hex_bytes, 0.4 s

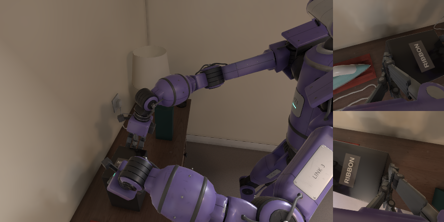R -147 635 568, -29 95 -11, 17 17 97, 0. L -182 636 386, -41 84 36, 34 -22 91, 0. Camera 832, 0 61 80, 100 1 0

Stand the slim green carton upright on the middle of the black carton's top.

7B78A565E7EA8367ECE1F7D27BA6397FB82A808E1F
